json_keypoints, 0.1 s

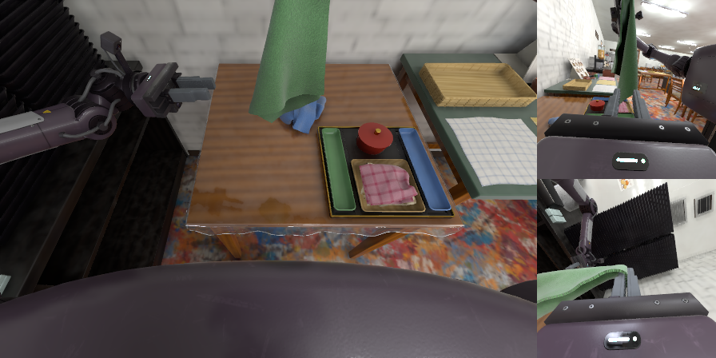R 465 -55 1213, 0 100 0, 26 0 96, 3. L 470 119 987, -16 -98 14, -99 17 3, 22. Base. Head 0 60. Camera 121 0 1251, 50 0 -87, 0 -100 0
{"right": {"points": [464.0, -174.6, 1213.7, 461.5, -54.6, 1202.3, 467.5, -54.6, 1224.4]}, "left": {"points": [488.8, 236.3, 970.1, 448.9, 122.5, 987.7, 490.3, 115.5, 986.3]}, "base": [0.0, 0.0, 0.000], "head": [0.000, 1.046]}

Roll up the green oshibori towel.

{"right": {"points": [464.0, -174.5, 1213.7, 461.3, -54.5, 1201.9, 467.5, -54.5, 1225.0]}, "left": {"points": [515.3, 211.8, 971.8, 471.4, 99.8, 991.0, 512.4, 91.4, 990.1]}, "base": [0.0, -0.1, 0.000]}
